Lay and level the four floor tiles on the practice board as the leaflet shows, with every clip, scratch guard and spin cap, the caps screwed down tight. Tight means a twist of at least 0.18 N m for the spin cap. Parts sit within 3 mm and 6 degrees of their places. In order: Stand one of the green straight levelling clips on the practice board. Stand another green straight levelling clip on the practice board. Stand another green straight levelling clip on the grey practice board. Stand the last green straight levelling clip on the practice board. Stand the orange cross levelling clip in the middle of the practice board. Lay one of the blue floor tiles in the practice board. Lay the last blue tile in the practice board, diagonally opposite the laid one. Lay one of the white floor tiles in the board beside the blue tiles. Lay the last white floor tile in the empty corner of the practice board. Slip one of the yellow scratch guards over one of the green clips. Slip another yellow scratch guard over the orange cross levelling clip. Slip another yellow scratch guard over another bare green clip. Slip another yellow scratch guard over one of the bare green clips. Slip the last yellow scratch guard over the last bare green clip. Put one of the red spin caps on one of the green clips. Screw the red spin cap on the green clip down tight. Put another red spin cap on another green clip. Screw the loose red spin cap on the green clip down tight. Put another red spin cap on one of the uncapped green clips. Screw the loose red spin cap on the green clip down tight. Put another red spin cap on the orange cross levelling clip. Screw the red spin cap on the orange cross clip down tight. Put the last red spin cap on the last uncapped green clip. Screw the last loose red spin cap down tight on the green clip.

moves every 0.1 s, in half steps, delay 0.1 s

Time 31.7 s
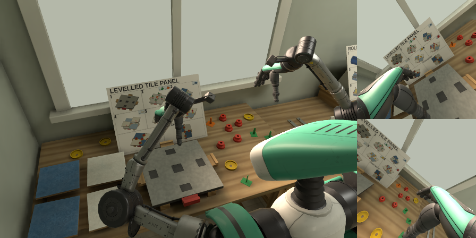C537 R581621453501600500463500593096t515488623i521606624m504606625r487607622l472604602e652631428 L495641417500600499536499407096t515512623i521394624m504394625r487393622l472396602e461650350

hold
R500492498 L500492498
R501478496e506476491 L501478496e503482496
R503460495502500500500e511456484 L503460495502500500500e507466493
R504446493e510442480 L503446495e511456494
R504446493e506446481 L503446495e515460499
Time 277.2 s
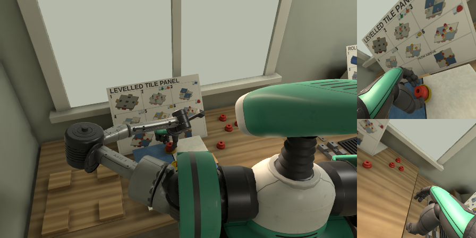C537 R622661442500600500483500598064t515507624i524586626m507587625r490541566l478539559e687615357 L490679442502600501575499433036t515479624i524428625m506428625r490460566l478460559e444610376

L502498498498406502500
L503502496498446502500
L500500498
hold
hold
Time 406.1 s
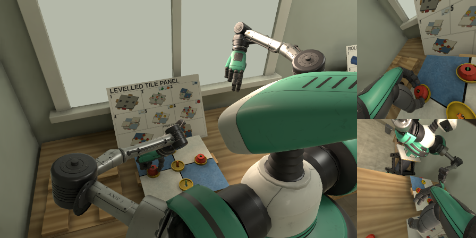C537 R561632482500600500471500404042t515518624i523575625m506575625r490540566l478539559e605590437 L475679411501600502599499488036t515479625i524428626m507428626r490459566l479461560e447611347

L502498498498390500500e567436573
L502496498498408500500e553450549
L500498498498450500500
hold
hold
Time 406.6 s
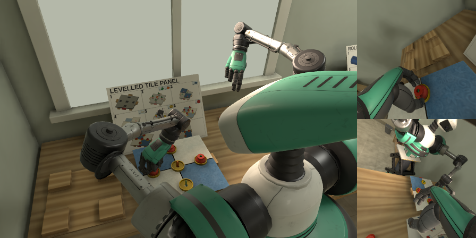C537 R561632483500600500471500404042t515518624i523575625m506575625r490540566l478539559e605590437 L475679411499600501583500556036t515479625i524428626m507428626r490459566l479461560e457602357

hold
L502500498498502500500t500493500i500506500m500506500
L502500498500504500500
L500502498500506500500t500493500i500506500m500506500
L500502500500506500500t500499500i500506500m500506500
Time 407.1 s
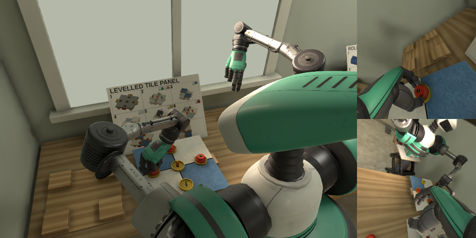C537 R561632483500600500471500404042t515518624i523575625m506575625r490540566l478539559e605590437 L476679410500600501584500554026t515474625i524433626m507433626r490459566l479461560e456602357

L500500500500508500500i500501500m500506500
L500500500500516500500t500492498i500503499m500503499r500500499l500500499
L500502500500552500500t501483495i499504498m499504497r500500497l500500498e489480482
L500502500500590500500t501479494i499508497m499508496l501500497
L500500500500608500500t501482495r500500497l501499497e468470447
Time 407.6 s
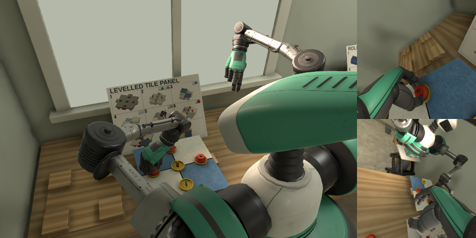C537 R561632483500600500471500404042t515518624i523575625m506575625r490540566l478539559e605590437 L476680411500600501596500529023t515473624i524435625m506434626r490459565l478461558e454599353

L500500500500612502500i499509498m500510496r500500497
L500500500500612502500r500500497l501499498e456482422
L500500500500612500500r500500497l500500498e458484412
L502500498500612500500
L502500498500612500500r500499497l500500498e453530397
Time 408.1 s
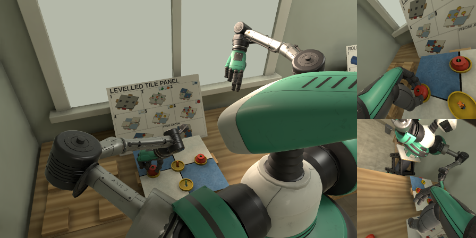C537 R561631482500600500471500404042t515518624i523575625m506575625r490540566l478539559e605590437 L475680411500600500575500434023t515473624i524435625m506434625r490460560l479460554e443594333

L500502498500608500500
L499502496498602500500
L501502496498588498500r500499498l500499498
L500502498498574498500e499488475
L500502498500564498500
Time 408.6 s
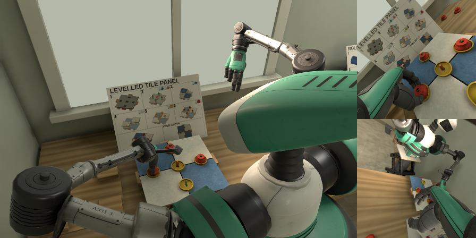C537 R561632483500600500471500404042t515518624i523575625m506575625r490540566l478539559e605590437 L476680411500600500495500400023t515472624i524435626m506434625r490458557l478459552e438597317

L498502498500562500500r500499499l500499499e492526490
L498502498498562500500
L498502498496566499500
L498502498496568499500
L501502496496580497500
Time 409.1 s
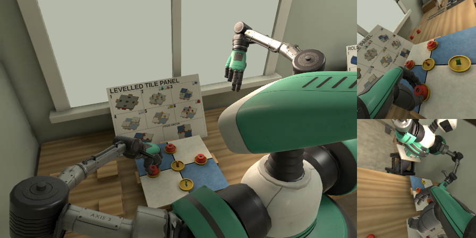C537 R561631482500600500471500404042t515518624i523575625m506575625r490540566l478539559e605590437 L476680411499600500440500420023t515472624i524435626m506434625r490457556l478458551e437606317

L501504496496594497500
L501504496496604499500e514534574
L501504496496610499500
L501504496496612501500e534516596
L501504496496612501500
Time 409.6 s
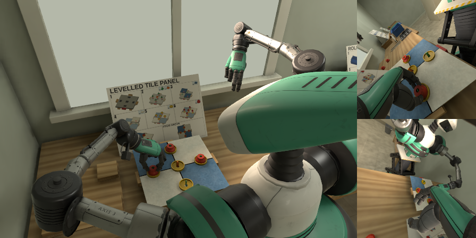C537 R561632483500600500471500404042t515518624i523575625m506575625r490540566l478539559e605590437 L476680411500600501400500496022t514472624i524435625m506434625r490457556l478458551e441614336

L501504496496614501500e551504594
L501504496496614501500
L501502496497612504500t504482495m500509498e553496574
L501502496497610504500
L498502498497580504500
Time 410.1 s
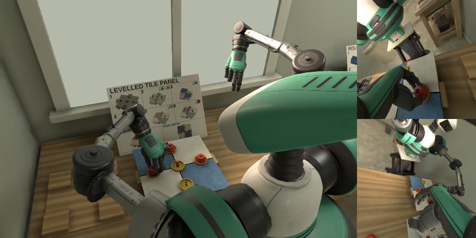C537 R561632483500600500471500404042t515518624i523575625m506575625r490540566l478539559e605590437 L476680411500600501444499583023t515473625i524436625m506435625r490457556l478458551e453614355

L498502498497538504500
hold
hold
L498500500500500500500
hold
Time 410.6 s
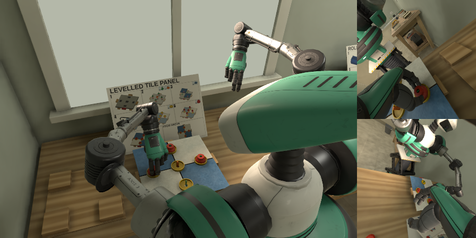C537 R561632482500600500471500404042t515518624i523575625m506575625r490540566l478539559e605590437 L476680411500600500469500595023t516473625i524436625m506435625r490457556l478458551e455614358

Lt501481494m500507497
hold
hold
L500500500500500500500
hold
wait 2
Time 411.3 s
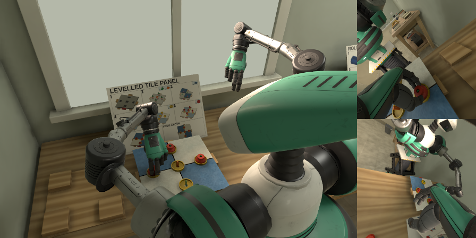C537 R561632482500600500471500404042t515518624i523575625m506575625r490540566l478539559e605590437 L476680411500600500468500595023t515473624i524436625m506435625r490457556l478458551e455615358

L500500498500494502500t501489498i499505499m500505499
L498500498500488502500t500498500i500501500m500501500
L498498498500476500500t500501500i500499500m500499500
L498494498500462500500t501501500i500498500m500498500
L500494498500434500500t501501500i500497500m500497500e474500468
L500498500502408500500t501502500i500497500m500497500
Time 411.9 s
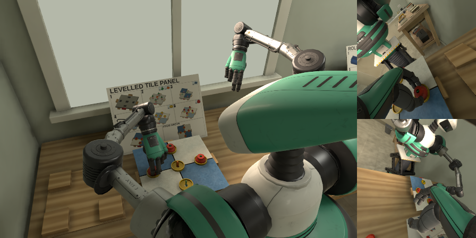C537 R561632483500600500471500404042t515518624i523575625m506575625r490540566l478539559e605590437 L476679411499600499448500585027t514476625i524434626m506434625r490457556l478458551e452615354

L500498500502392498500t501504499i500494500m500495500r500501502l500501502e451504431
L500498500502390498500r500501504l500501503
L500498498502390498500t500502500m500497500r500503505l501502506e452492411
L500500498502390498500r500501506l500501504
L498498500502388498500t500499500l500500502e465484401
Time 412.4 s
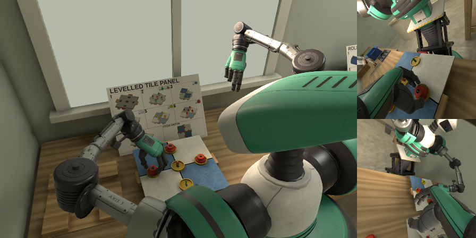C537 R561632482500600500471500404042t515518624i523575625m506575625r490540566l478539559e605590437 L476679411499600499400499506036t515480624i524428626m506428625r490460561l478460555e440615334

L500498500502390498500t500499500r500499503l500500502
L500496500503398496500r500500502e484474425
L500498500504408499500r500500502e493458442
L500498500504416501500l501500502
L502496500502426498500
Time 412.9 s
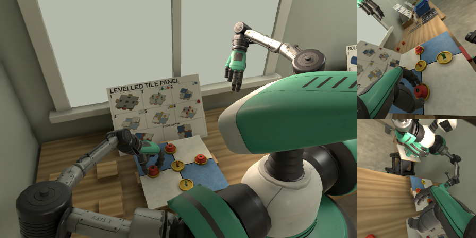C537 R561631482500600500471500404042t515518624i523575625m506575625r490540566l478539559e605590437 L475679411500600499435499424036t515479624i524428626m506428625r490459565l478460558e437606317

L502500498502432498500
L502500498500432500500l500501501e498498489
Re502504500 L502498500500428500500e493530493
L500498502502422500500e492550500
L498494502502414500500e496542518
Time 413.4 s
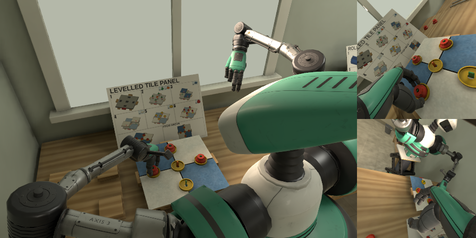C537 R561632482500600500471500404042t515518624i523575625m506575625r490540566l478539559e605590437 L476679411501600499493499400036t515479624i524428626m506428625r490459566l479461560e436608314

L500500500502402498500
L502498502502394500500e513506578
L502502502500390500500
L500500502500388500500e532502604
L500500500498388500500e544496607
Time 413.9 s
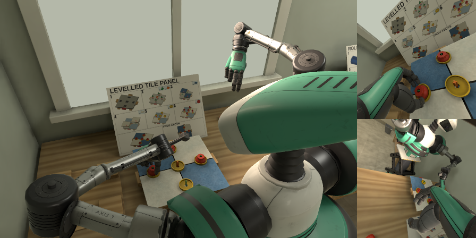C537 R561632482500600500471500404042t515518624i523575625m506575625r490540566l478539559e605590437 L475679411501600501575500434036t515479624i524428626m506428625r490459566l479461560e440612333

L501500496498390500500
L503500496498390500500e553488590
L503500496496390499500e561458584
L500498498496390499500e565438572
L502498498498410500500e557450554
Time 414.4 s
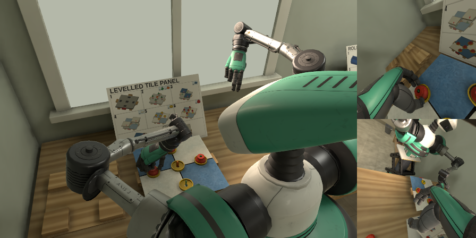C537 R561632482500600500471500404042t515518624i523575625m506575625r490540566l478539559e605590437 L475679410500600501596499527036t515479624i524428626m506428625r490459566l479461560e453605354

L502496500498450500500
hold
L498500498498498500500
L500500498
Lt500495500i500506500m500505500
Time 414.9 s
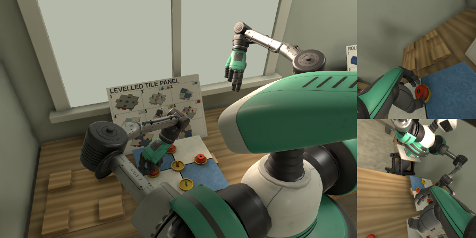C537 R561631482500600500471500404042t515518624i523575625m506575625r490540566l478539559e605590437 L475679410499600501583500556036t515479624i524428626m506428625r490459566l479461560e457602357

L500502498500504500500
L500506498500506500500t500495500i500506500m500505500
L500506498500506500500t500499500i500506500m500505500
L500506498500506500500t500501500i500506500m500505500
L498504498500508500500i500501500m500505500
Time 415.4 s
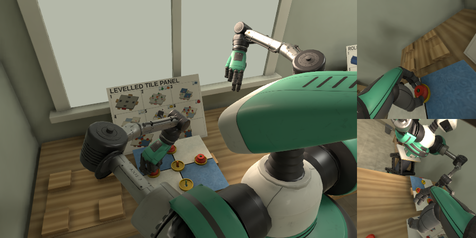C537 R561631482500600500471500404042t515518624i523575625m506575625r490540566l478539559e605590437 L476680410499600501585500553025t515475625i524435626m506435625r490459566l479461560e456602357

L500502500500528500500t500495499i499503499m500501500
L500500502500568500500t501483496i499507498m500504498r500500498l500499498e485476475
L500500502500600500500t501482496i499509497m500505497r500500497l501500497
L500500500500612500500t501483496i499510497m500507497l501500497e467470442
L502500500500612500500t502483496i498511497m500508497r500500497l501500497
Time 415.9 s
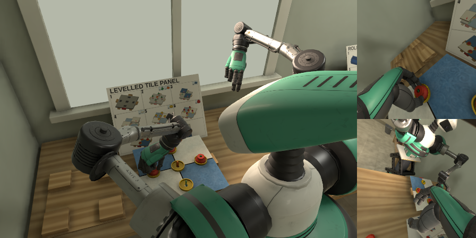C537 R561631482500600500471500404042t515518624i523575625m506575625r490540566l478539559e605590437 L475680410500600501600500501023t515474624i524437626m506436625r490459564l479461558e451597349

L502500500500612502500t502482495m500509497r500500497e455484418
L502500500500612502500t502481495l500500498
L502500498500612500500t502480494i498512496m500510496r500499497l500499498e453518399
L503502496500610498500t502479494i498513496e454544395
L503502496498606500500t502478493i498514495m499511495l500499498
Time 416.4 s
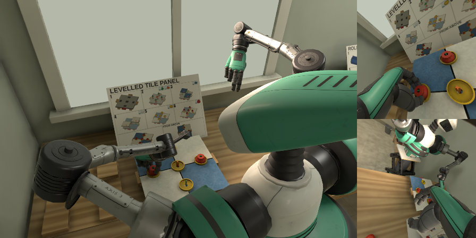C537 R561632482500600500471500404042t515518624i523575625m506575625r490540566l478539559e605590437 L475680411500600500554500416022t516474624i524436626m506436625r491459559l479460554e440599325

L503502495498600500500t502477493m499512495r499499498
L501502494498584498500t502476492i497515494l500499499
L501502494500570498500
L501504496498564498500t502475491i497517494m500514494r500499499l500499499e496510489
L499504496498562498500
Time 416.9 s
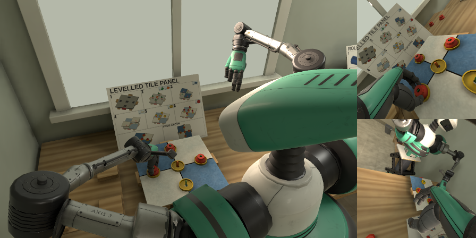C537 R561632483500600500471500404042t515518624i523575625m506575625r490540566l478539559e605590437 L476680411499600501478500402022t515472624i524436626m506435625r490458557l478459552e438600316

L499502496496564499500
L499502494496564499500
L501504494496572499500
L501504494496584499500
L501504494494598499500e509538565
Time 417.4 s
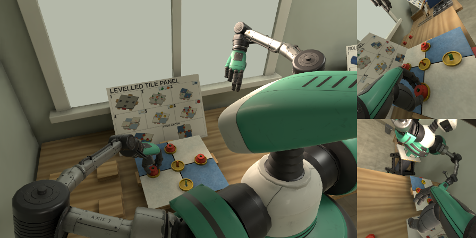C537 R561632483500600500471500404042t515518624i523575625m506575625r490540566l478539559e605590437 L475680411499600501425500433022t515472624i524436626m506435625r490457557l478458552e437610320

L502504492494606499500
L500504492494612499500e529518591
L500504492496612501500t505475491r500500499l500500499e538510597
L499504494496612501500e546508597
L499504494495612503500
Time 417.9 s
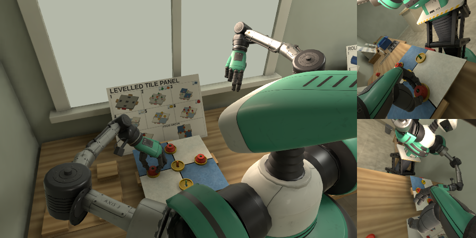C537 R561632483500600500471500404042t515518624i523575625m506575625r490540566l478539559e605590437 L476680411500600502403500524022t513473624i524437626m506436624r490457556l478458551e444615342

L497502493495614503500e553502582
L497502495495614503500t506473491m500513496
L497502495495602503500e544490554
L496502497497562504500
hold
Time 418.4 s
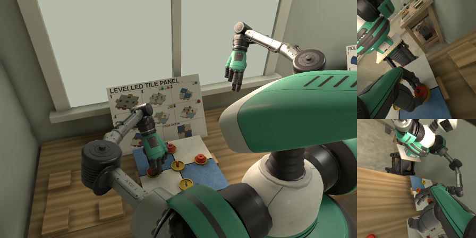C537 R561632483500600500471500404042t515518624i523575625m506575625r490540566l478539559e605590437 L476680411501600500464500593022t516474624i524438625m506437625r490457556l478458551e455614357

L495502497
L495502497498500502500
hold
hold
L498500500500500500500
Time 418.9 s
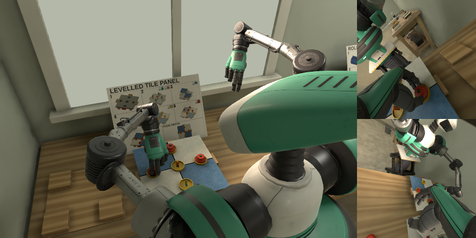C537 R561632483500600500471500404042t515518624i523575625m506575625r490540566l478539559e605590437 L476680411500600500468500595022t516474624i524438625m506437625r490457556l478458551e455614358

hold
hold
hold
L500500500500500500500
hold
hold
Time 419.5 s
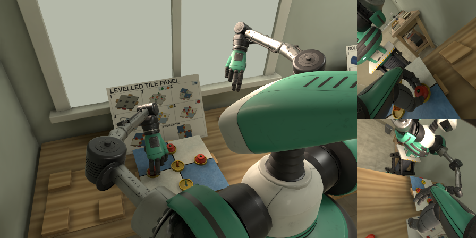C537 R561631482500600500471500404042t515518624i523575625m506575625r490540566l478539559e605590437 L476680411501600500469500595022t516474624i524438625m506437625r490457556l478458551e455614358

hold
L500500500500500500500
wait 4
L496500499500494502500t502485497i498508498m499505498
L495500497499486504500t499500500i500501500m500501500
L495498497501474504500t500501500i500499500m500499500
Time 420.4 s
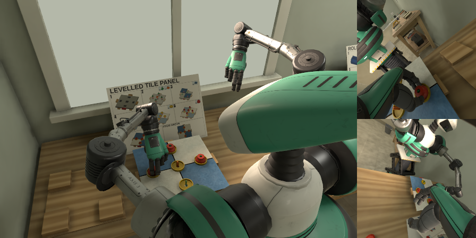C537 R561632482500600500471500404042t515518624i523575625m506575625r490540566l478539559e605590437 L476680411500600499465501594023t515475625i524437626m506437625r490457556l478458551e455614358

L496494497502462502500t501501500i500498500m501498500
L498494500500434500500t502501500i500498500m500497500e475500471
L500496500500408498500t501502500i500497500m500497500
L500498500502394498500t500505500i500492500m500493500r500500503l500501503e452500433
L500498500502390498500t499502499r500501504
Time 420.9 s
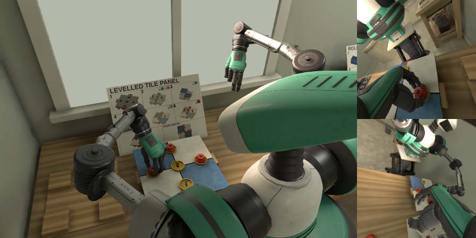C537 R561632483500600500471500404042t515518624i523575625m506575625r490540566l478539559e605590437 L476680411499600499416500554032t516479625i524432626m506432625r490457557l478459551e447615348

L500496500502390498500r500502507l501502506e452492413
L498496500502390498500l501501504
L498496500502390498500t500499500r500500503l500500503e464482403
L500496500502390498500r500500502l500500502
L502496500502392498500r500500502
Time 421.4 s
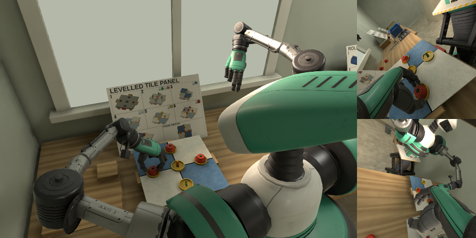C537 R561631482500600500471500404042t515518624i523575625m506575625r490540566l478539559e605590437 L475680411499600498409498459036t515479624i524427626m507428625r490459564l478460557e437611325

L502496500504396499500e494452440
L502496500504412499500r500500502l501500501
L502496500504426499500e508442479
L502500498502434498500e508456489
L502498498500436498500e502488492
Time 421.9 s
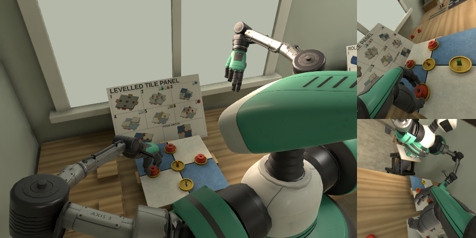C537 R561631482500600500471500404042t515518624i523575625m506575625r490540566l478539559e605590437 L475679411500600499463500407036t515479624i524427626m507428625r490459566l479460559e438599316

L502500498500434498500l500501501e493524493
Re500500500 L500498500502430500500e490544498
L498498502502422500500e493552513
L497496504502406500500
L500498502500396500500
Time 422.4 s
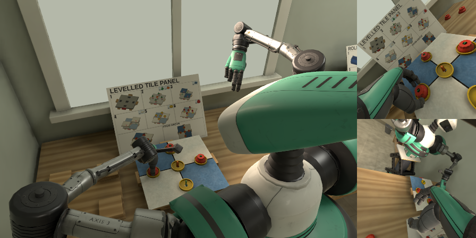C537 R561631482500600500471500404042t515518624i523575625m506575625r490540566l478539559e605591437 L475679411501600500531499405036t515479624i524427626m507428625r490459566l479461560e436608318

L502498502502392500500
L502500500500410500500e526498585
L502500498500450502500
hold
hold
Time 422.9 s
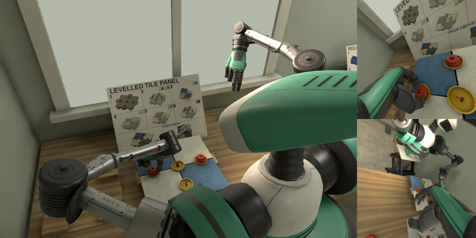C537 R561632483500600500471500404042t515518624i523575625m506575625r490540566l478539559e605590437 L476679411500600501580501439036t515479624i524427626m507428625r490459566l479461560e440608333

hold
L498502502498502500500t500496500i500507499m500505500
L496506501500506500500
L496510499500506500500t500496500i500506500m500505500
L498508498500506500500t500496500i500504500m500505500
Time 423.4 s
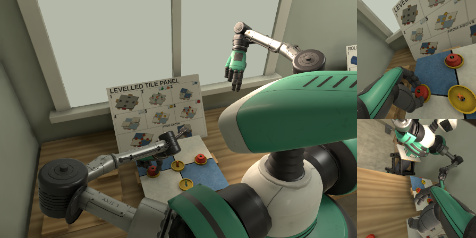C537 R561632483500600500471500404042t515518624i523575625m506575625r490540566l478539559e605590437 L475680411500600501578500437027t515476624i524434625m507433625r490459566l479461560e440608333

L500504500500508500500t500502500i500504500m500505500
L500502500500514500500m500505500
L500502500500534500500t500499500i499501500m499500500
L500500498500554500500t500488498i499504499m499504498r500500498l500499499
L500500498500566500500t500490499i499503499m500502499r500500497l500500498e487500444
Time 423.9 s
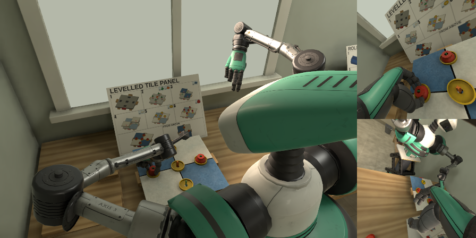C537 R561632483500600500471500404042t515518624i523575625m506575625r490540566l478539559e605590437 L475681411500600500560500420024t516476624i524436626m506437625r490459566l479461560e438609326

L500500498500568500500t500491498i499505498m500504498l501500497
L502500498500568500500t500491498i499506498r500500497l501500497
L502500500500564500500t500490498i499507498m500506498
L500500500500540500500t500489498i499508498r500499498e498494479
Lt500488497i499509498m500507498r500499498l500499499
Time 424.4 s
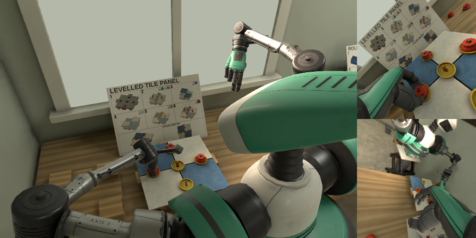C537 R561632482500600500471500404042t515518624i523575625m506575625r490540566l478539559e605590437 L475681411500600500511500401023t516474624i524435625m506437625r490459562l479461556e436609316

hold
Lt500486496i499509497m500507497l500499499
L500500498500504500500t500485496i499510497m500508497r499500499l500499499
L500502498498516500500t500484496r499500498l500500498
L500502498498530500500t500482495i498511497m500509497
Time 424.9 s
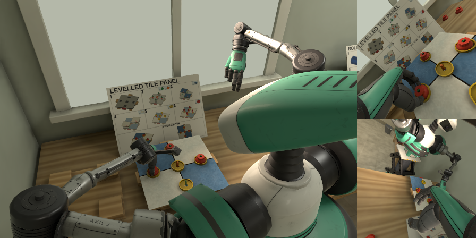C537 R561632483500600500471500404042t515518624i523575625m506575625r490540566l478539559e605590437 L475681411500600500505500400022t515474624i524436625m506437625r490458560l479459554e436608315

L501502496498546500500
L501502496498560500500t501480494m499510496r500499499l500499499
L501502496498566500500t501480494i498513496
L501502496498564500500t501479493m499512495r500499499
L501502496500542500500t501478493i498514495m500512495l501500499
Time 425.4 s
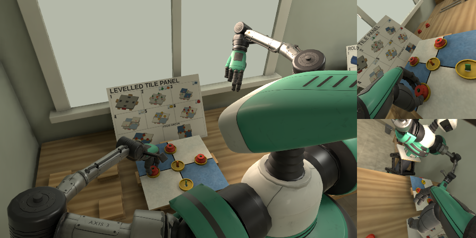C537 R561632483500600500471500404042t515518624i523575625m506575625r490540566l478539559e605590437 L475681412500600500457500410022t516473624i524435626m505437625r490458558l478459553e436609314

Lt501477492i498515495r500500499
hold
Lt501475492i498516495m500513495r500499498
L501502496496504499500
L501502496496516499500t500476492l500499499
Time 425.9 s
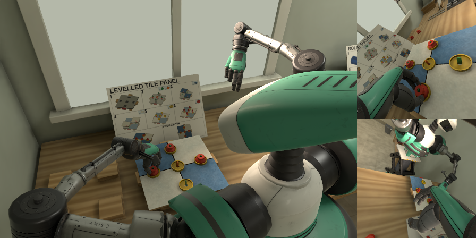C537 R561632483500600500471500404042t515518624i523575625m506575625r490540566l478539559e605590437 L475681412500600501450501414022t516473624i523435626m506437625r490457556l479459552e436610315

L500502498498530502500
L500502498498542502500
L501502496498552500500e503516527
L501502496498556500500
L501502494498554500500
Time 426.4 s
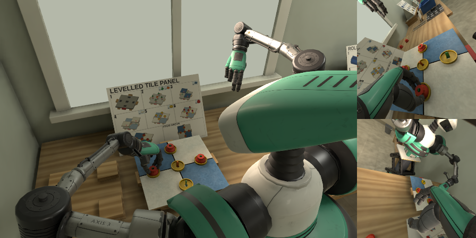C537 R561632483500600500471500404042t515518624i523575625m506575625r490540566l478539559e605590437 L475681412500600501422501438021t519473624i523435626m505439625r490457556l478458551e436613320

L501504494496536499500t495475491i498517494m501510495
hold
hold
L502502492498502502500m500508497
hold
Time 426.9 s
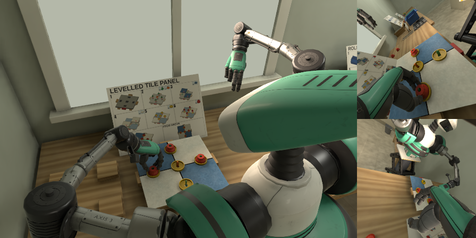C537 R561632483500600500471500404042t515518624i523575625m506575625r490540566l478539559e605590437 L475681412501600501413501450019t513471624i524435626m506440624r490457556l478458551e437615323

hold
L502504492498516500500t503478493
L501504494498532502500
L501504494496548501500t503476492i497520493m500510497
L502504492496554501500e513504545
